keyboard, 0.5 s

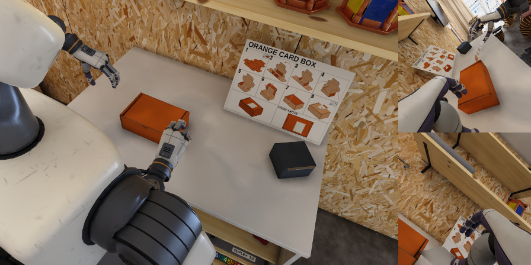R -10 654 533, 32 55 77, 16 -83 53, 49, tips 15 8 125, 23 72 125, 7 72 125, -10 40 66, -21 39 59. L -287 647 746, 17 98 -3, -97 18 19, 70, tips 15 -4 124, 24 -89 125, 6 -89 125, -10 -40 66, -21 -39 60. Base. Camera 823, 6 77 64, 100 -8 0

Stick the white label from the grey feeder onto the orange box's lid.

R> a1 f6 s4 q3 j2 x27 thumb 1 13 -1 index 0 -10 -1 middle 0 -10 -2 ring 0 0 -5 little 1 1 -5
